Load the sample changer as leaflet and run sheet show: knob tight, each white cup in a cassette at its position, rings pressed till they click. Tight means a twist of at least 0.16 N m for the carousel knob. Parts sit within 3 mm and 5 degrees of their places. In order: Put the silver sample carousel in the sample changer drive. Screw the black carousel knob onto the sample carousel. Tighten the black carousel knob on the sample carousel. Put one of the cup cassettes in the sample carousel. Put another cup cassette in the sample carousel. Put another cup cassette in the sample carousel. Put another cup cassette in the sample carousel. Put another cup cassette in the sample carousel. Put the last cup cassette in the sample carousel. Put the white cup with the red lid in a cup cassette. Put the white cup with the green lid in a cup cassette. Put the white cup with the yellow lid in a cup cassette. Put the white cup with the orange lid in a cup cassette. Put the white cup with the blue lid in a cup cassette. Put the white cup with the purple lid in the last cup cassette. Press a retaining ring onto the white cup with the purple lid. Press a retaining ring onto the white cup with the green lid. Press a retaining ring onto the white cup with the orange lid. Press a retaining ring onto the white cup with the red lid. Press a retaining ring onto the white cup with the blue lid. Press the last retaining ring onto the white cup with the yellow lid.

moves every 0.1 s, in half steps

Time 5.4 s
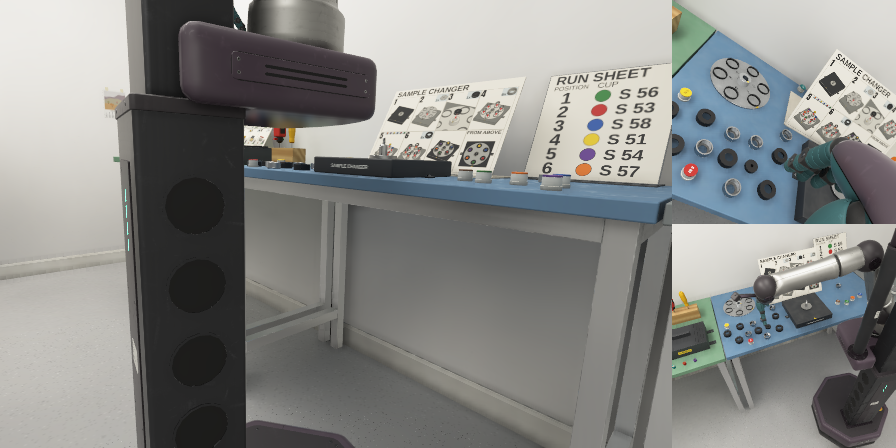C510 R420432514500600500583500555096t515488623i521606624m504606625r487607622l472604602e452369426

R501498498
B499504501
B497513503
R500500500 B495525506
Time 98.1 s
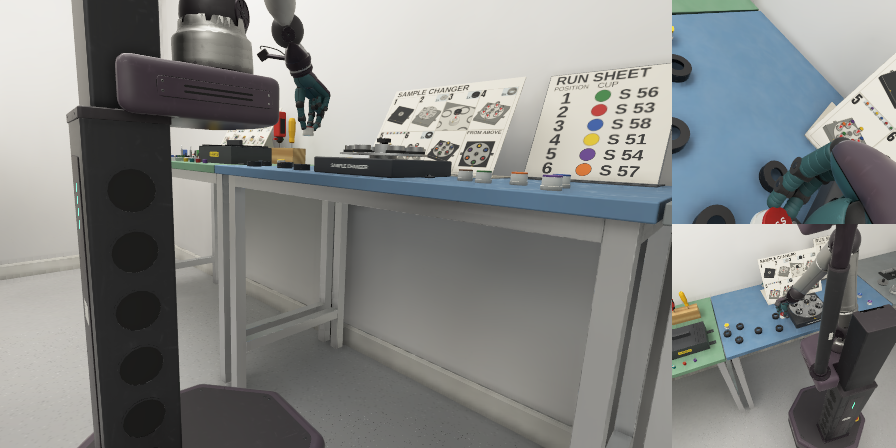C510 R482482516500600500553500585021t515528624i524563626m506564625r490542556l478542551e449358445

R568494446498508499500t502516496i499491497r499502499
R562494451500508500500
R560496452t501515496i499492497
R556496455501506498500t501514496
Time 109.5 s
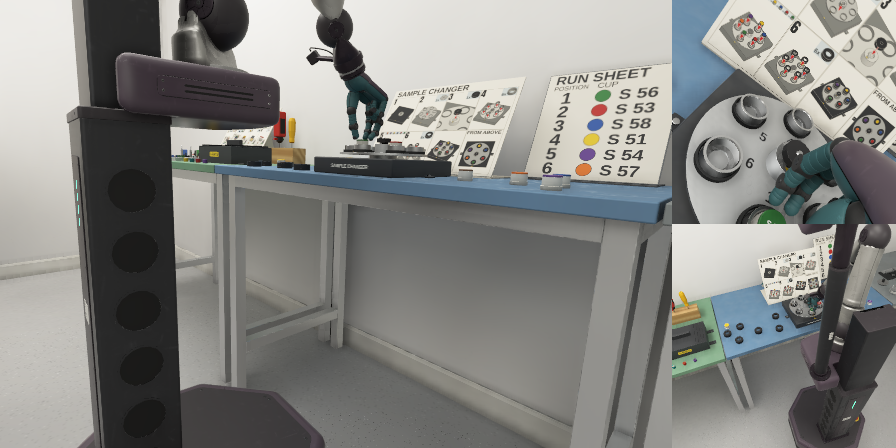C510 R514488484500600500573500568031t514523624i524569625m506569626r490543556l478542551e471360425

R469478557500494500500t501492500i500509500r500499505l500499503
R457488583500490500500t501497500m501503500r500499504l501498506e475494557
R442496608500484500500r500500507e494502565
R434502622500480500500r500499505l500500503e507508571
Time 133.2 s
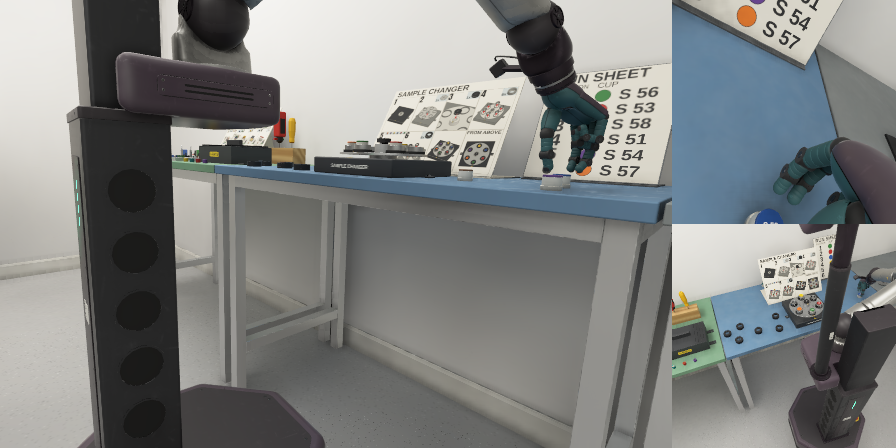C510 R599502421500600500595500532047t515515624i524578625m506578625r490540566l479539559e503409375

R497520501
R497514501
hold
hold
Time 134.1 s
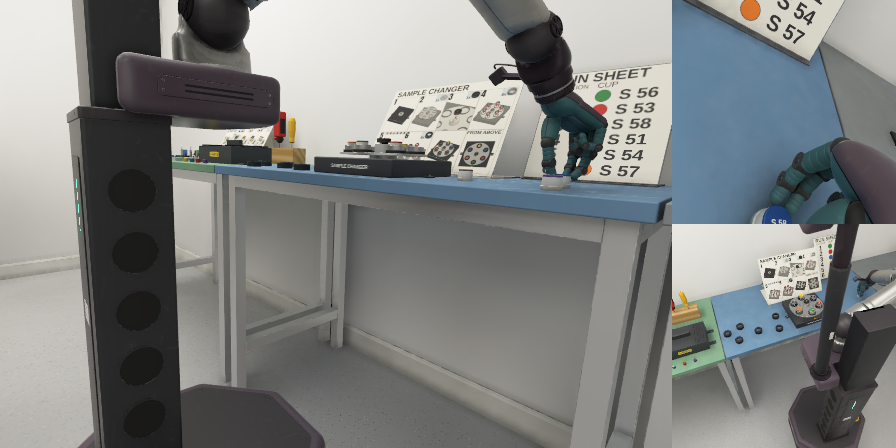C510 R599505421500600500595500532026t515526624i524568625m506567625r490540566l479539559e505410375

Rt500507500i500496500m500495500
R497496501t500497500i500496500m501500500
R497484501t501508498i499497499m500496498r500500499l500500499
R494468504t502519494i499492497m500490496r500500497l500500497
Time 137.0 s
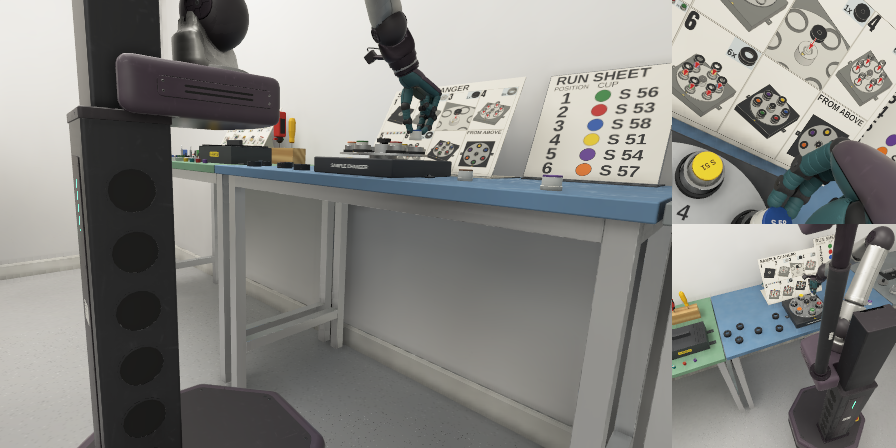C510 R548484492500600500585500552020t515528624i524564625m506564625r490543556l478542551e493372419

R503526497
R501524498
R499522497
R498520499
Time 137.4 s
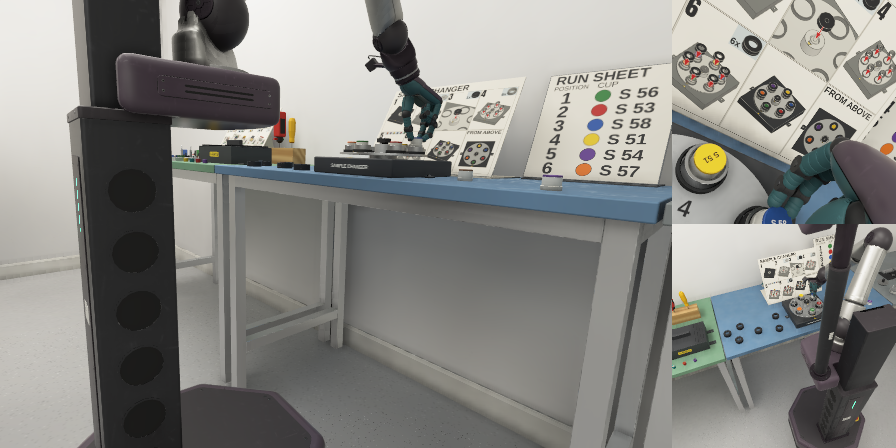C510 R549488492500600500585500552020t515528624i524563625m506564625r490543556l478542551e496374420

R499518497
R499512497
R499508497
hold
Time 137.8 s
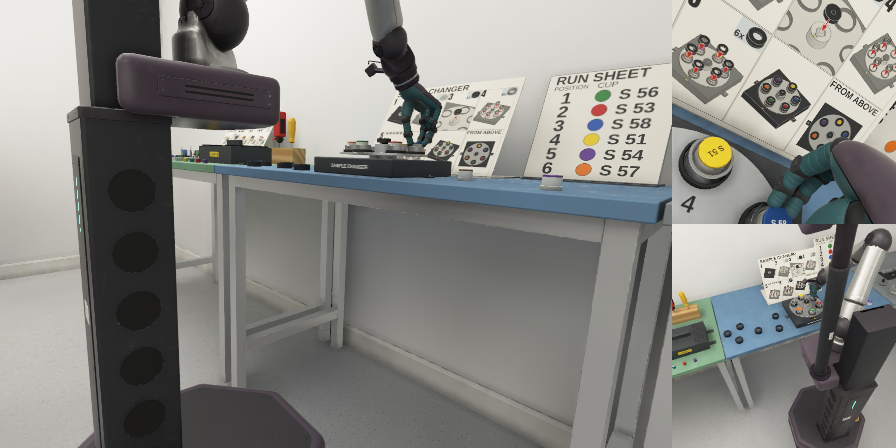C510 R549491492500600500585500552020t515528624i524563625m506564625r490543556l478542551e499376420

hold
hold
R498500499t501510498i499496499m500495499
R498496499t500501500i500500501m500500501
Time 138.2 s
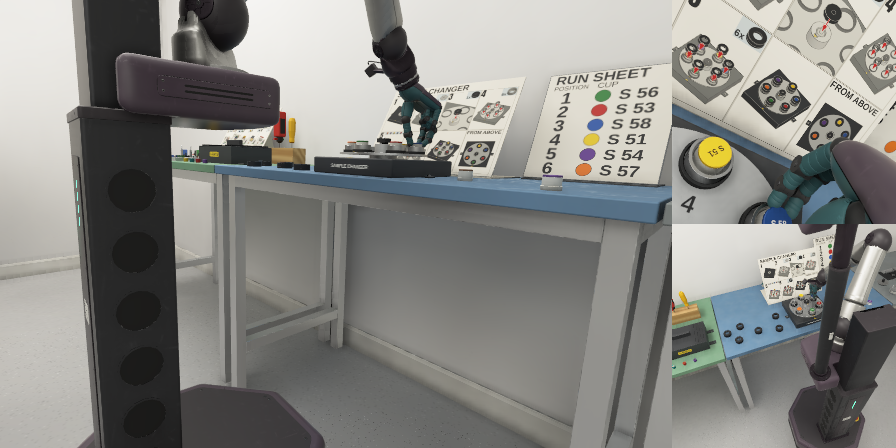C510 R549491492500600500585500552021t515527624i524563625m506564625r490543556l478542551e499376420

R498484499t500498500i500502500m500502500
R499472496t500497500i500504500m500505500
R505466483t500490499i500511499m500511499r500499502l500499501
R512468462500502500500t500489500i500513500m500513500r500500504l500498504
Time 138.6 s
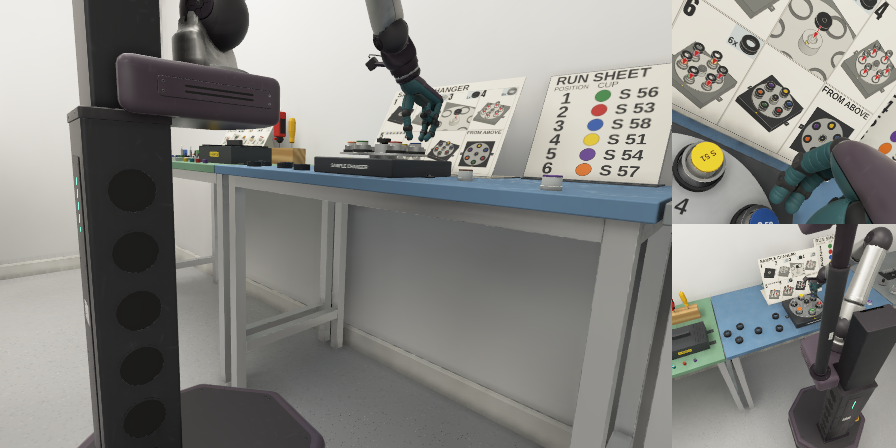C510 R549487491500600500585500552035t515521624i524571625m506572625r490542557l478541552e495373420

R524480430500504500500t500492500i500509500m500509500r500498506l500499503
R536490402500508500500m500503500r500499503l501499505
R548502377500510500500r500497504
R554508364500512500500r500498503l500499504
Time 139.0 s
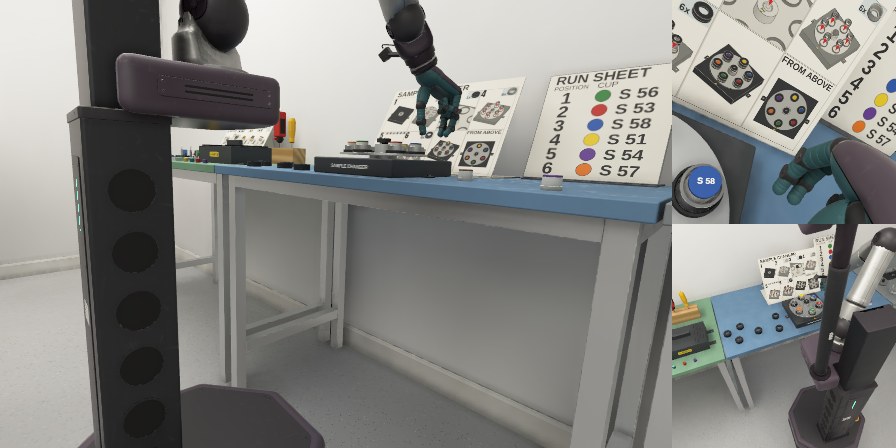C510 R556485473500600500588500548047t515515624i524577625m506578625r490540563l479539557e491371413

R557514356500512500500t500501500r500499503l500500502
R555518354500514500500r500500502l500500502
R555520354500514500500
R555522354500514500500r500501501
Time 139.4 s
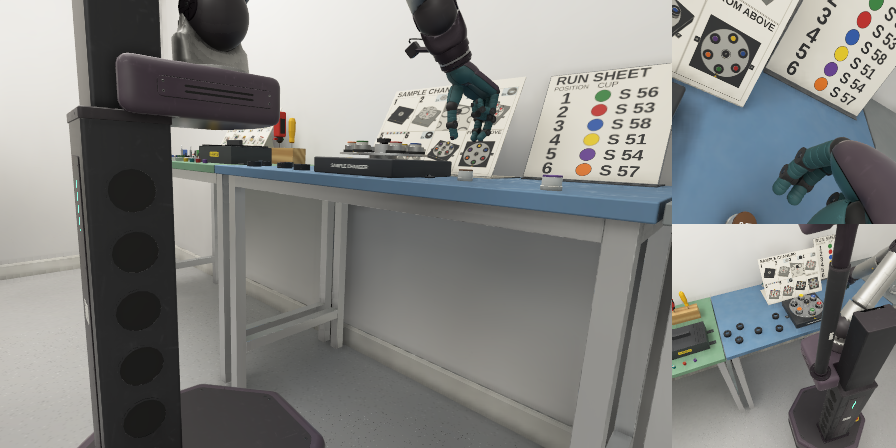C510 R567489448499600500591500541046t515516624i524577625m506578625r490540565l479539559e490377397

R555522354500512500500
R555524354499512497500
R554528358499514497500
R553530362498514499500e490574419
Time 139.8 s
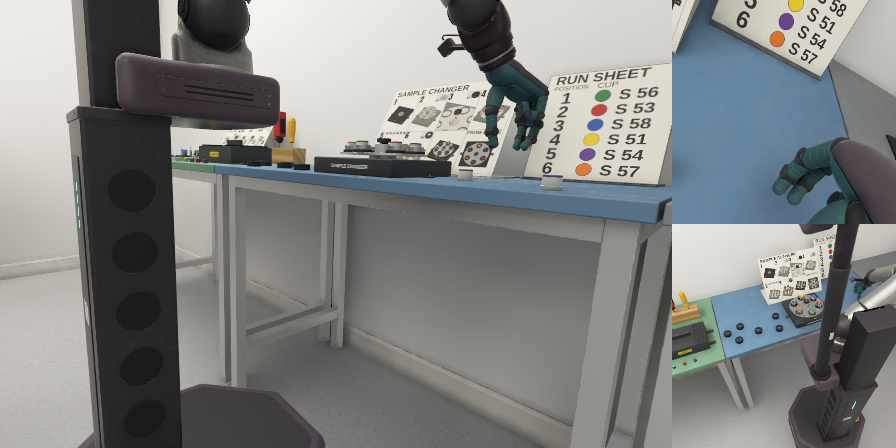C510 R577494422500600500594500533046t515516624i524577625m506578625r490541566l479539560e489389377

R547532374500512500500e492574428
R541532391500508500500e494570441
R529530423
R518524451
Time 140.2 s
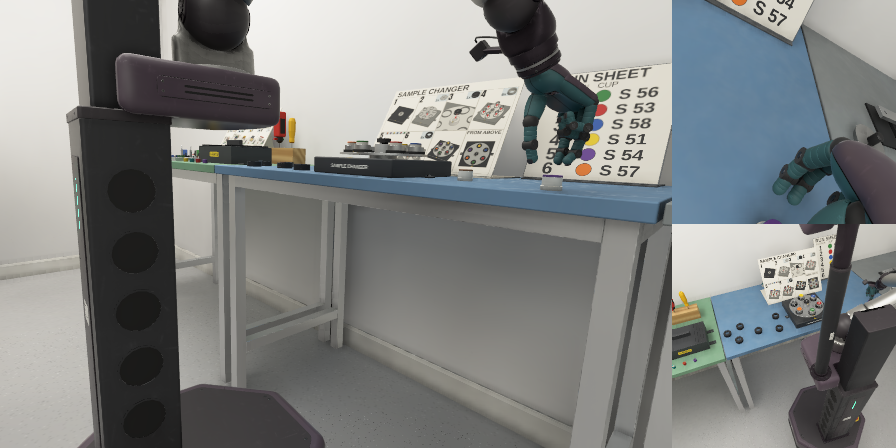C510 R585499404500600500596500529046t515516624i524577625m506578625r490541566l479539560e488402366

R507514477
hold
hold
R497500501500502500500
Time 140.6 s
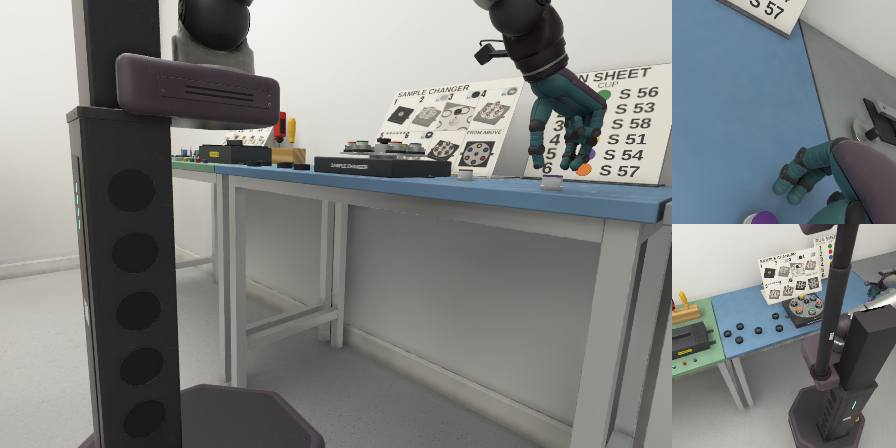C510 R585501402500600500596500529046t515516624i524577625m506578625r490541566l479539560e488405364

hold
hold
hold
R497506501
R497514501
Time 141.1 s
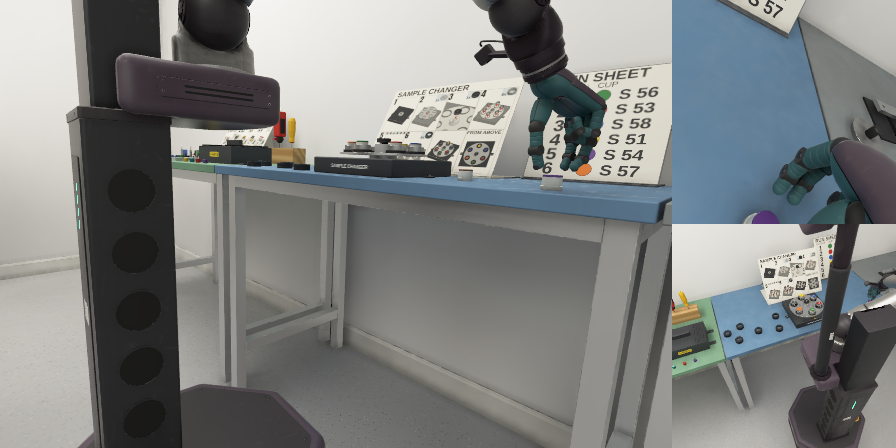C510 R585501402500600500596500528046t515516624i524577625m506578625r490541566l479539560e488405365

R497520501
R497520501
hold
R497506501
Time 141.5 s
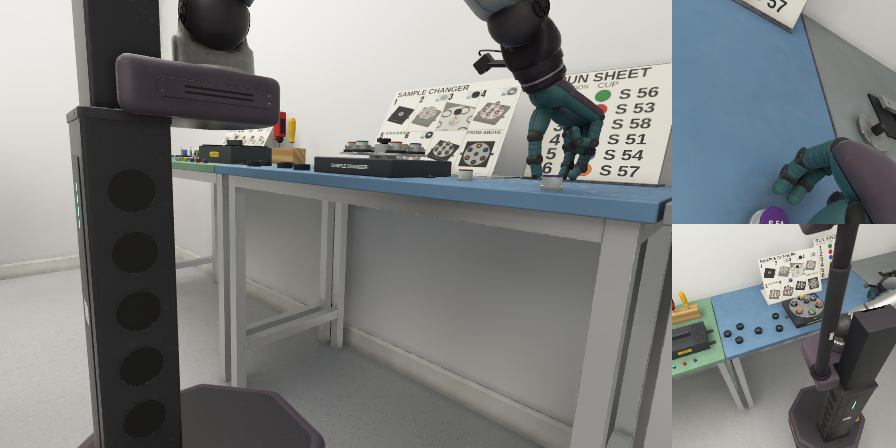C510 R585505403500600500596500528046t515516624i524577625m506578625r490541566l479539560e490406365

hold
hold
hold
Rt500511500i500489500m500488500
R496500501
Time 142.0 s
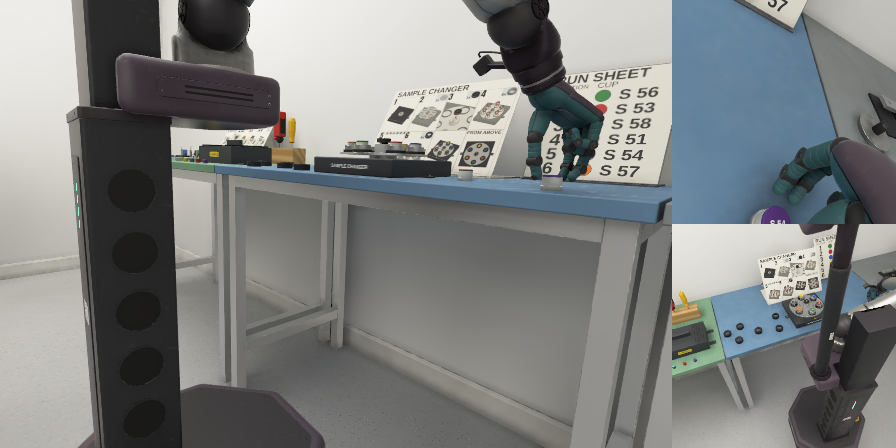C510 R585505403500600500596500528042t515518624i524575625m506575625r490541566l479539560e490406365

Rt500511500i500489500m500488500
Rt500508500m500495500
Rt500499500i500496500m500499500
R499496502t501503499i499498500m500497499
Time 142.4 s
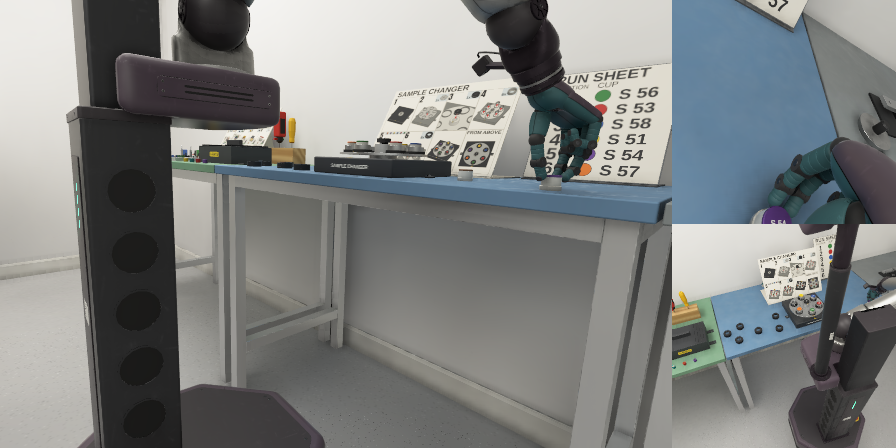C510 R585505403500600500596500528024t515527625i524565625m506566626r490541566l479539560e490406365

R499484502t502514496i499493498m500492497r500500498l500500498
R496466505t503524492i498491497m500489495r500500497
R486444523501498498500t501518495i499493498m500492497l501500497
R473430546501494498500t501518495i499491498m500490497r500500497
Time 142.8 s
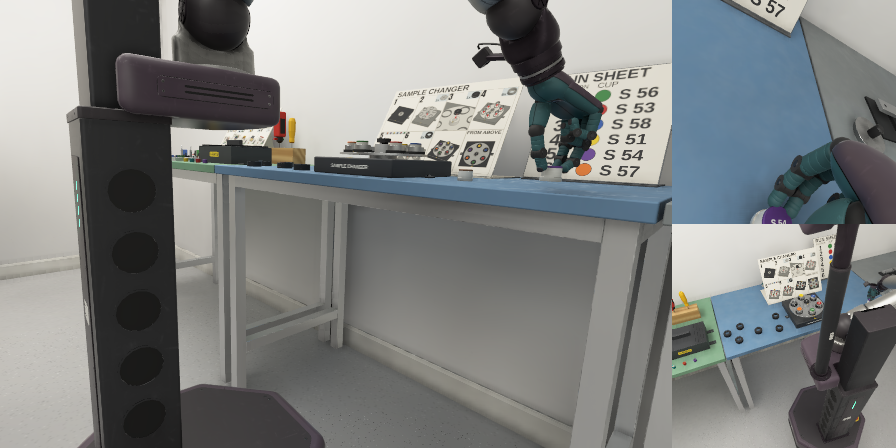C510 R584501404500600500596500528021t515528624i524564625m506564625r490540563l479539557e488404365

R457424583500488500500t501517495r500500497l501501498e478434531
R442430608500484500500l500500498
R434440628500482500500t501515496i498493498r500500497l500500498
R429452637500480500500m499491496l500500498
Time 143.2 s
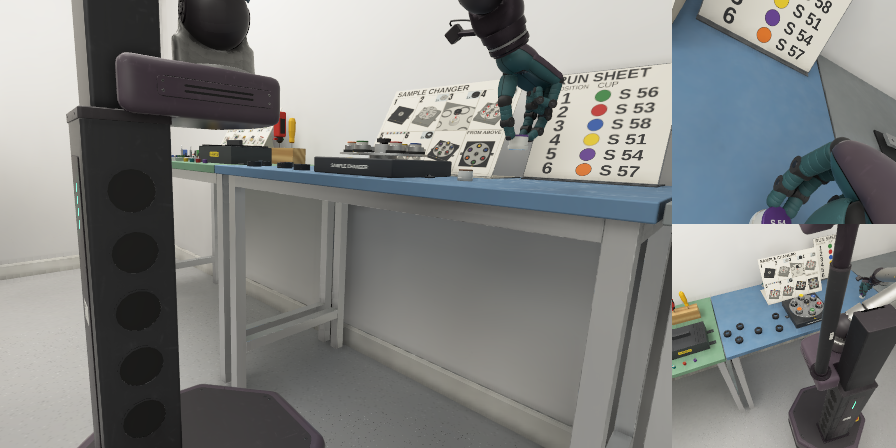C510 R575488420501600500593499536020t515528624i524564626m507564626r491540560l479540555e484391372

R426460640499480502500t501516495i498492497r499501497l500501498e494434565
R425466642499478502500t501517495m499490496l500501498e498436573
R425470642500480500500t501518495l500501498e498440577
R425474642500480500500r500501498e502448578
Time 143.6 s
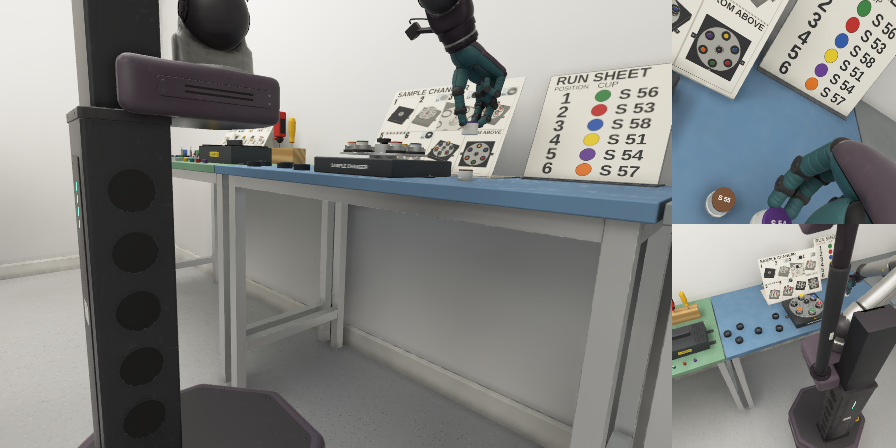C510 R562482445500600499588500548020t515528624i524564625m505564625r490541557l478541552e483379384

R423478641500480500500t501515496i499493498m500492497e503452583
R424480644502478501500t500513496i499494498m501493497r500501499l500501499e504458585
R424484644502478501500r500502499
R425488642502480501500t500512497i499495499
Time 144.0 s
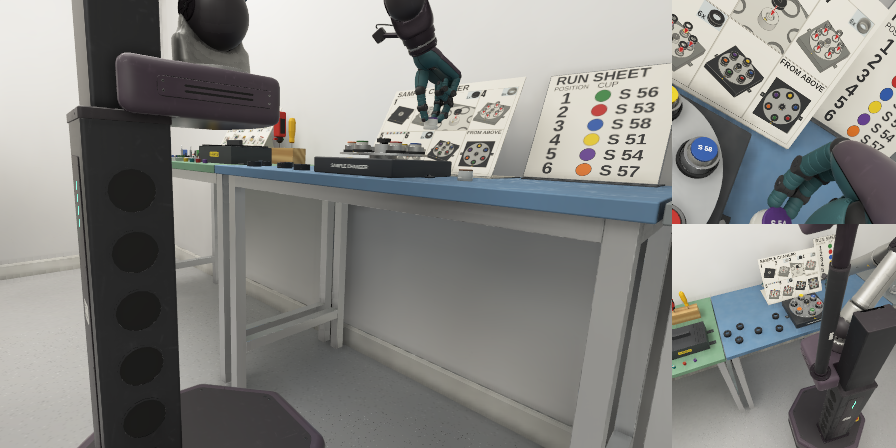C510 R549478471500600500581500558021t515528624i524564625m506564625r490542556l478542551e483371400

R423492641500480500500t501513497
R423494641500480500500t501515496i499494498
R423500641500480500500e523494587
R426506638502480501500e529502587
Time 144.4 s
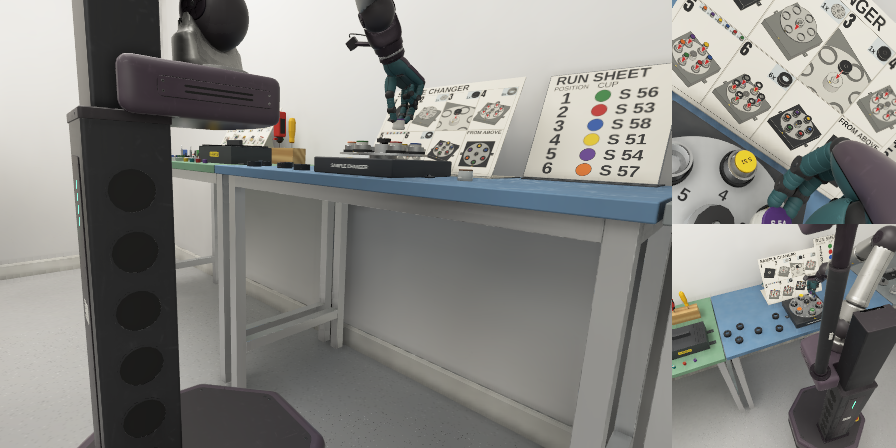C510 R535477496500600499573500568021t515528624i524564625m507564625r490543555l478542551e486368416

R435514624502484501500
R446520602502488501500
R463526568500494500500
R478528537
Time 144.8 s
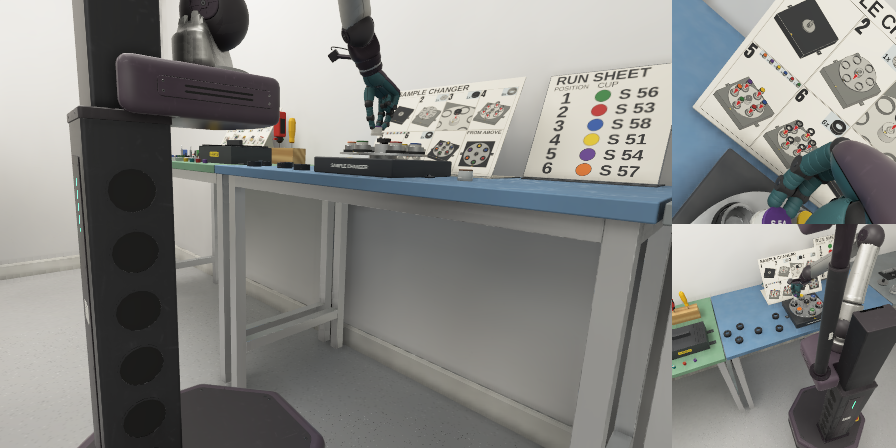C510 R525481515500600500567500574021t515528624i524564625m507564625r490543555l478542551e491370429

R489520513
hold
hold
hold
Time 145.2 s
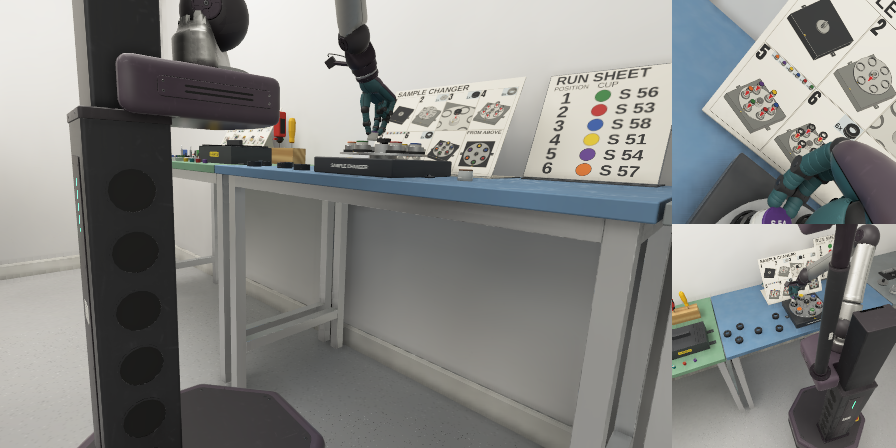C510 R524484517500600500567500574021t515528624i524564625m507564625r490543555l478542551e493371432

hold
hold
R501500496
hold
R501500496
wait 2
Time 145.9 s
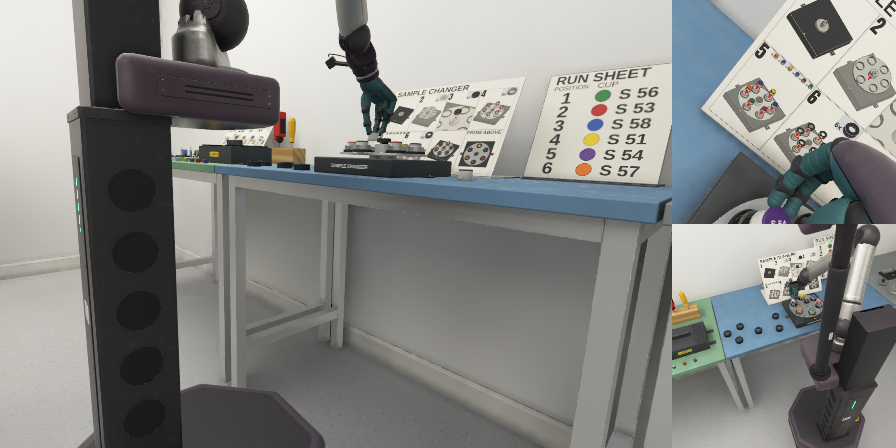C510 R524484517500600500567500574021t515528624i524564625m507564625r490543555l478542551e493371432

R501508496
R501518496
R499524497
R499522497m499492497
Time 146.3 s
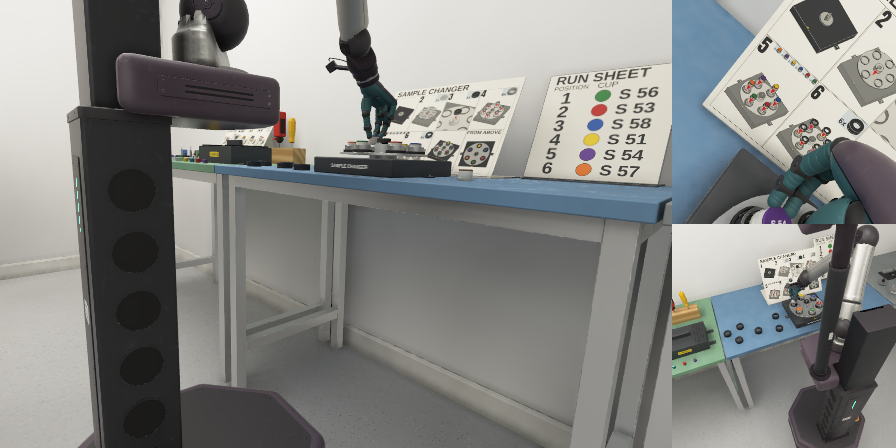C510 R524487517500600500567500574021t515528624i524564625m507564625r490543555l478542551e495372433

R499520497
R499520497
R498518499
R500514500
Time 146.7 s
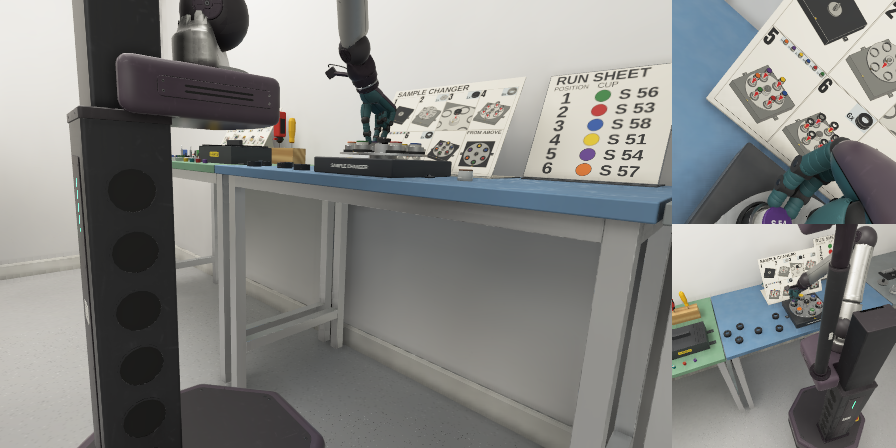C510 R524490517500600500567500574021t515528624i524564625m506564625r490543555l478542551e498375434

R501506498
hold
R499500497
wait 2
R499498497t501511497i499496499m500494498
R499494497t500504499i500499499m500498499
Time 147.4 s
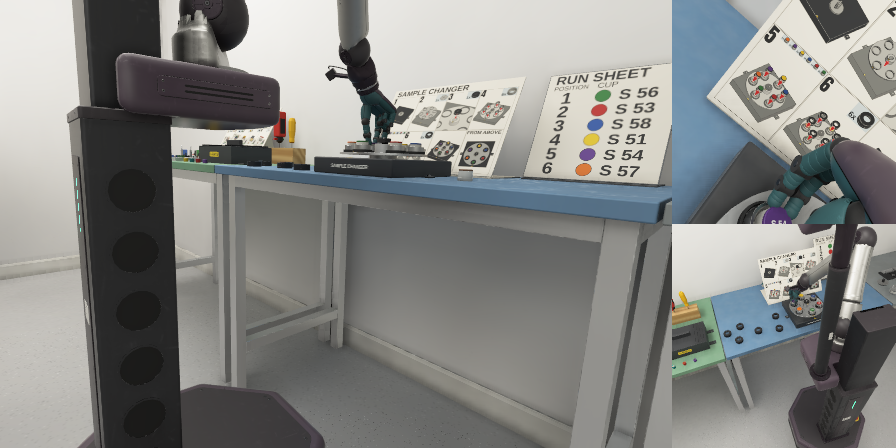C510 R524491517500600500567500574021t515528624i524564625m506564625r490543555l478542551e499375434

R499484497t500499500i500501500m500501500
R498472499t500497500i500503500m500503500
R491466508500498500500t500495500i500505500m500505500
R480468517500494500500t500483500i500517500m500519499r500498504l501498502
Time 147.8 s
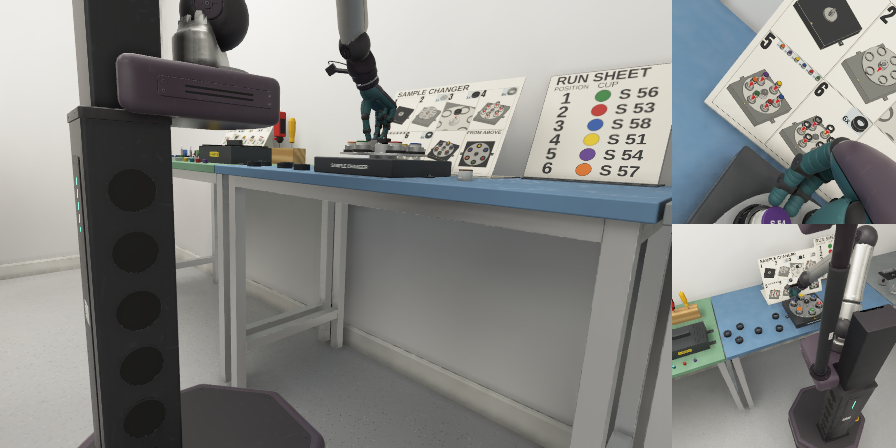C510 R524487517500600500567500574027t515525624i524567625m506567625r490543555l478542551e495373434

R457486537500488500500t500483501i500519501m500519500l500499503
R436508555500482500500t500487500i500514500r500498507l501498506
R416532572500476500500l500499503e535532553
R409550580500472500500m501501500r500500502l501498503e550548566
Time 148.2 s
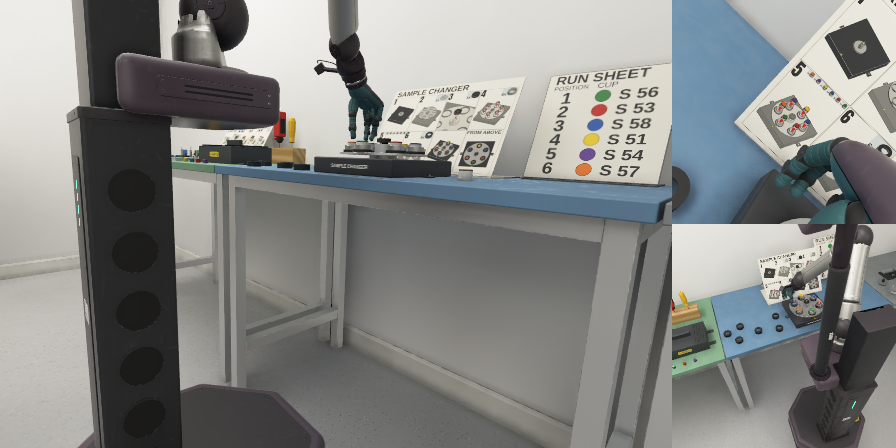C510 R514488526500600499560500580062t515508624i524585625m506586625r490541562l479540556e496374439

R413558575500472500500r500500502l501499503e553558570
R425558564502476501500r500500502
R448548544502484501500l500500502
R469538526r500500502
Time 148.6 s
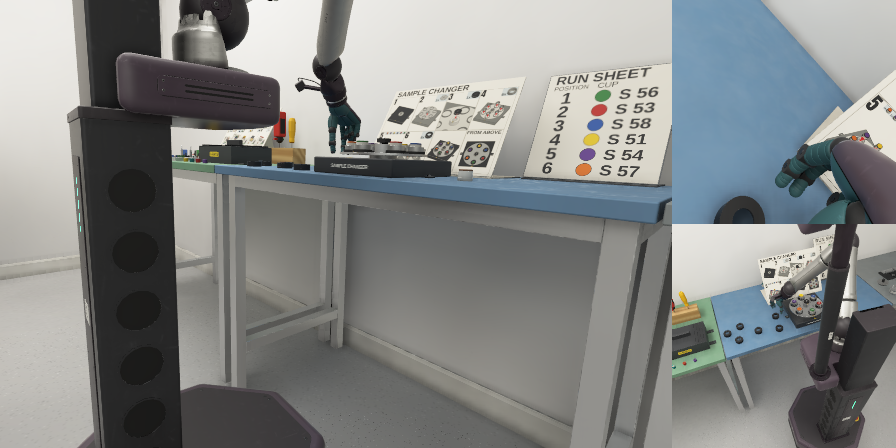C510 R501498538500600499547501588062t515508624i524585625m507586625r490541564l479539559e504384451

R486522510500496500500
Rr500499501
hold
hold
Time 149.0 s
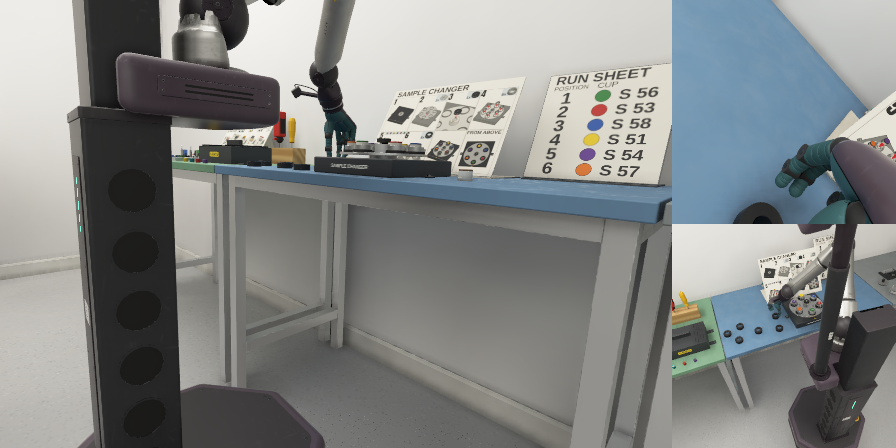C510 R499501539500600499546501589062t515508624i524585625m507586625r490540566l479539559e506386453

R499512497
R499524497503500499500
R499534497
R501534498
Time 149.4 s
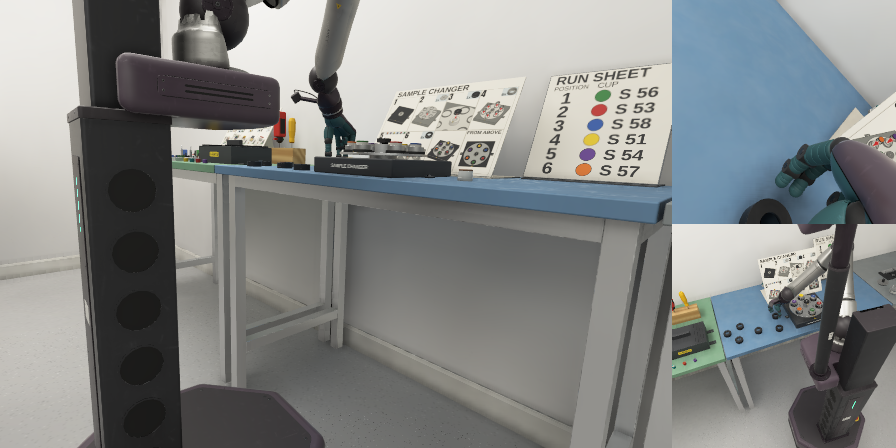C510 R499505539500600500546500589062t515508624i524585625m507586625r490540566l479539559e508390454

R501524498
hold
R499500497500500500500
hold
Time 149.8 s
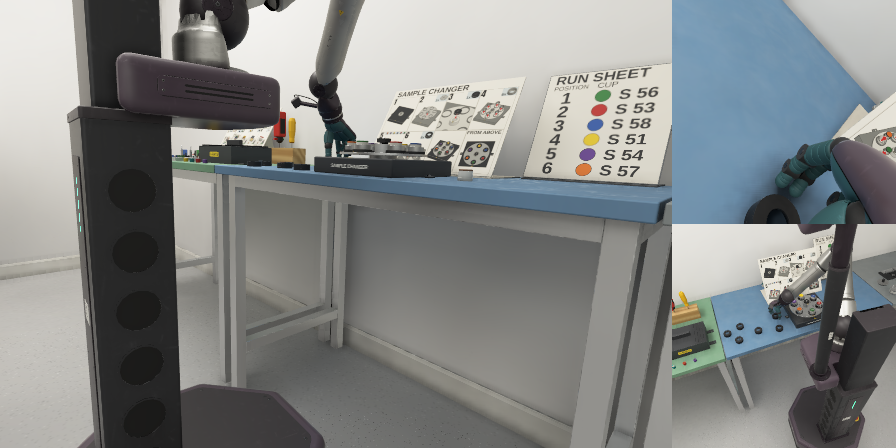C510 R499507539500600500546500589062t515508624i524585625m507586625r490540566l479539559e510393455

hold
R499500497t500507500i500493500m500494500
R499502497t500513500i500487500m500488500
Ri500487500m500488500
Rt500511500i500490500m500488500
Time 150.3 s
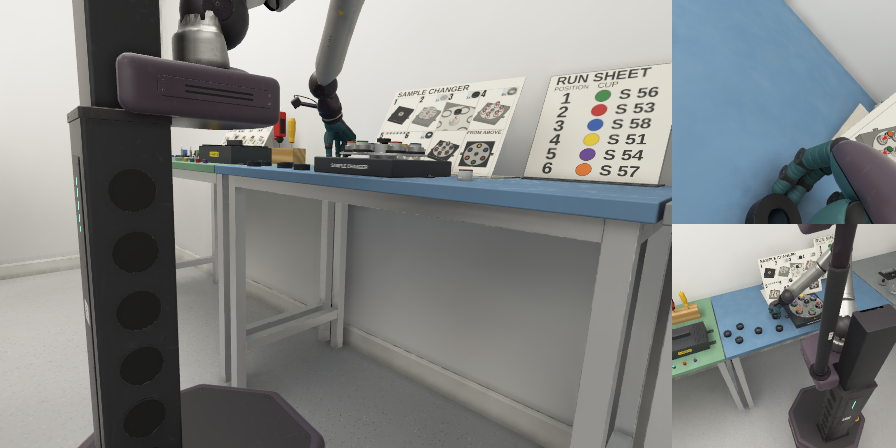C510 R499508539500600500546500589042t515518624i524575625m507576625r490540566l479539559e510393455

Rt500498500i499501500m500495500
R499496497t501504499i499498500m500498499
R499486497t502517496i499493498m499494497r500501498l500501498e496492494
R501468496t503529493i499487497m499489496r500500497l501500497e485476487
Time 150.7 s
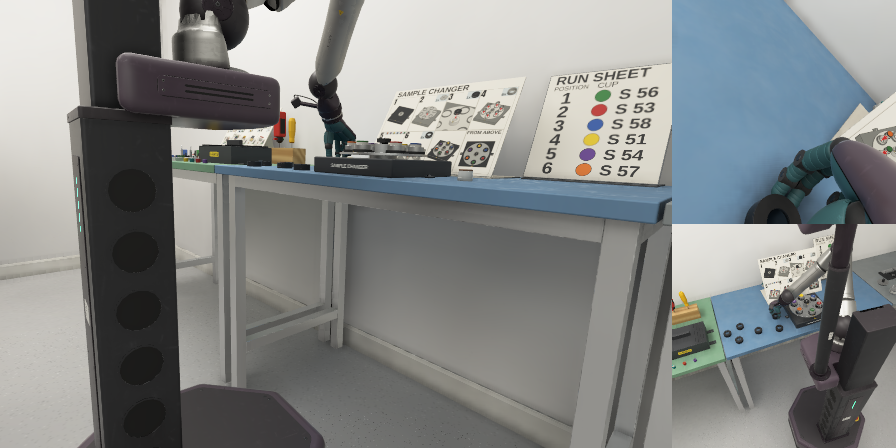C510 R499507539500600500546500589040t515518624i524573625m507573625r490540565l479539559e510392455

R510442489t502529493i498486497m499487496l501501497e467450473
R524422476t502529492i498484497m500486496r500500497l501501497e447426456
R546408454t502529492r500500497e432412436
R567406435l500500498e424412423
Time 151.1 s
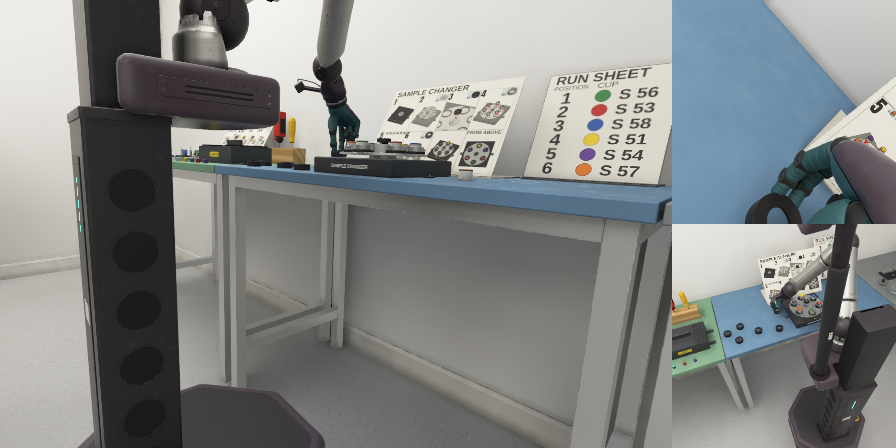C510 R503495536500600500546500589038t515520624i524573625m506573625r490540561l479540555e502381448

R584414422r500500497l500500498e438432411
R589428417e470466398
R581452423t502527493i498485497m500487496r500501497l500501498
R567474435t502526493i498486497m500488496
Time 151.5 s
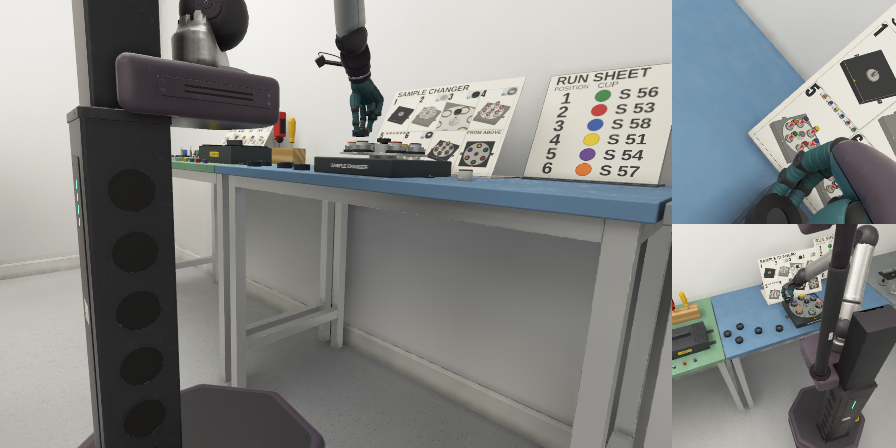C510 R518482522501600500546499589038t515519624i524573626m506572625r490540558l479540553e495373430

R546498456t502525493
R524512476t502525494r499501499l500501499
R507514490t502524494i499487497m499489497r499501499
hold
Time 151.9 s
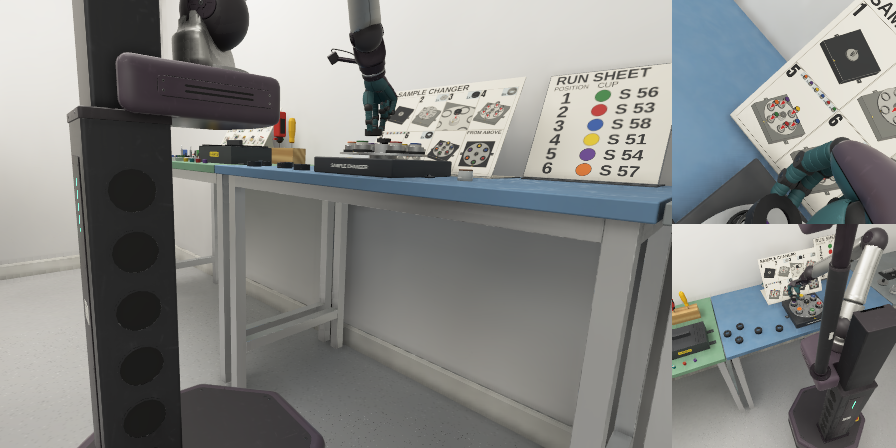C510 R524483517500600500546500589038t515519624i524573626m506572625r490542557l478542551e499375424

Rr500501499
hold
Rr500501499
R499500497
R501510498500502500500
R501520498t502523495
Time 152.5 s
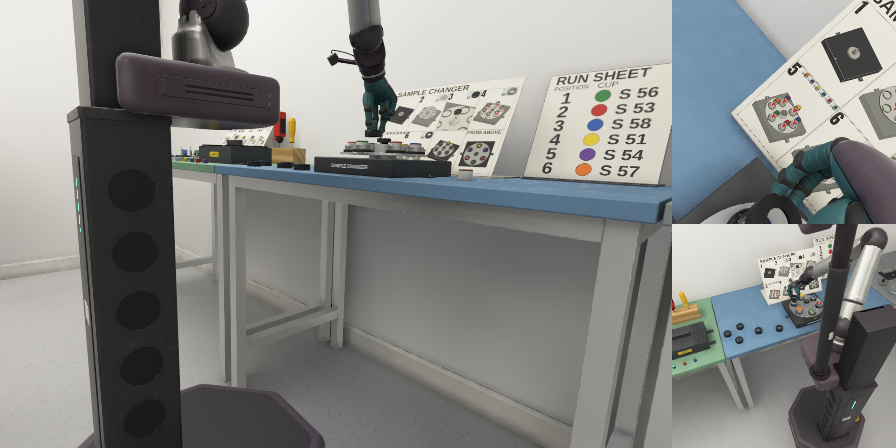C510 R524484516500600500546500589038t515519624i524573626m506572625r490543556l478542551e498375425

R498526499
R498524499e497498528
R499522497e495498528
R499518497e496498526
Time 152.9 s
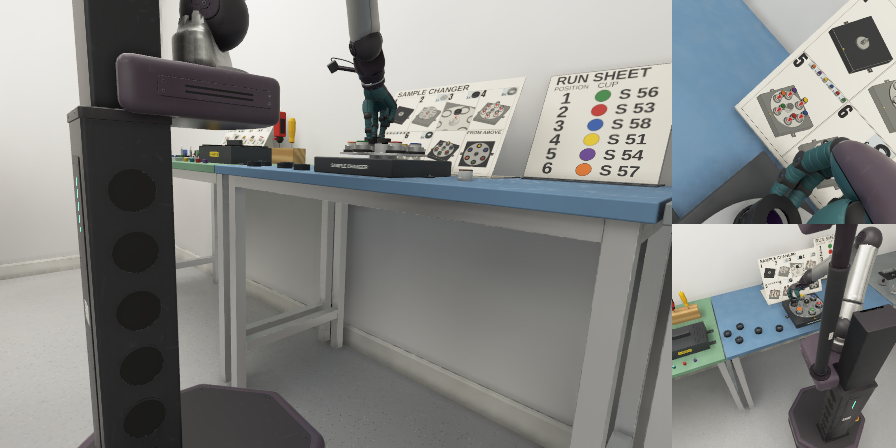C510 R524488517500600500546500589038t515519624i524572626m506572625r490543556l478542551e498375430

R499516497e499498523
R498514499e500500521
R498512499e501502517
R499512497e502502513
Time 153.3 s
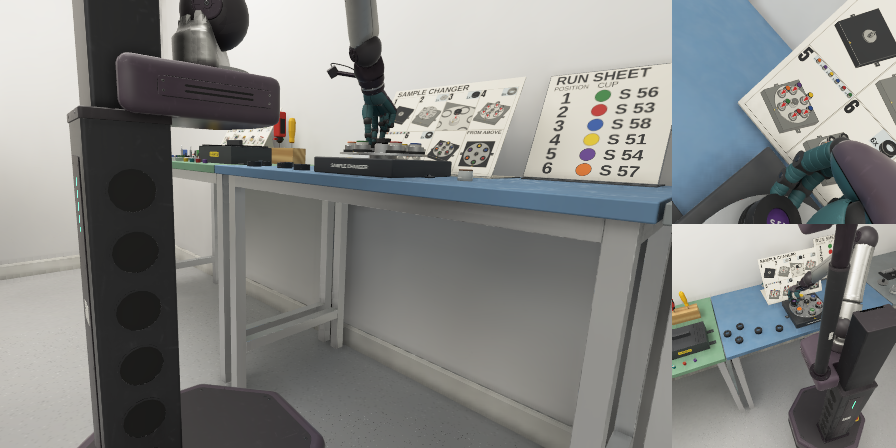C510 R524491517500600500546500589038t514519624i524572625m506572625r490543556l478542551e498375433

Ri498488497m500491497e502502507
R499506497
hold
Rt502525494i498487497m500489497
Rt503526493i498486497
Rt502520496i499489498m500491498
R501502498t501507499i500496499m500497499
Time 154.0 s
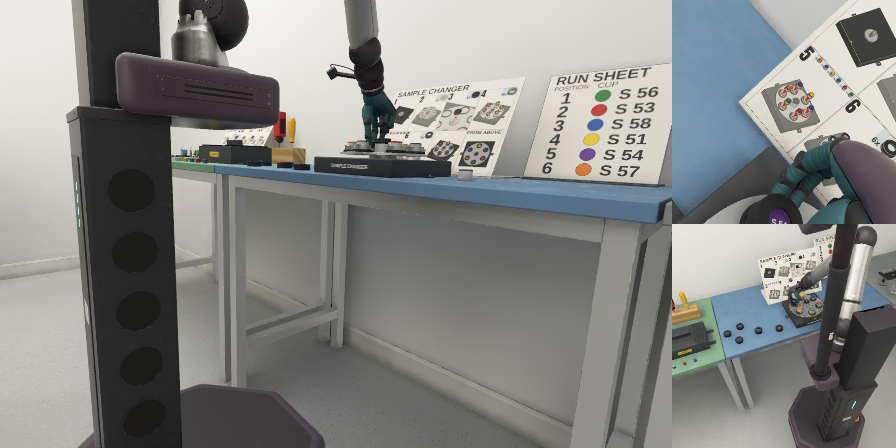C510 R524492517500600500546500589038t514519624i523572625m506572625r490543556l478542551e497374434

R501498498t500499500i500501500m500501500
R501486498t500497500i500503500m500503500
R498474499t500495500i500505500m500505500
R489466507t501489500i500513500m500513500r500500503l501498502
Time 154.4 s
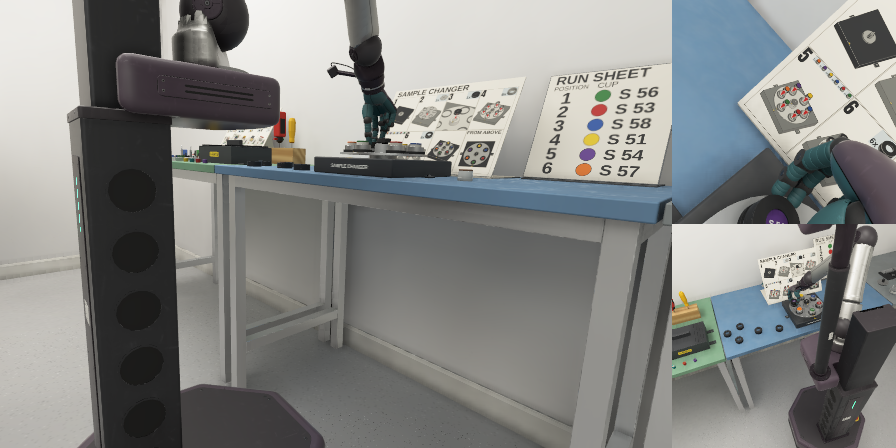C510 R524490517500600500546500589044t514516624i524575625m506575625r490543556l478542551e497374433

R471468518i500511500m500511500r500499504l500498505
R443482534t501495500i500507500m500507500r500498507l500499504e462476540
R416496547i500501500r500499504l500499503
R395510546r500501503l500500502e462482566
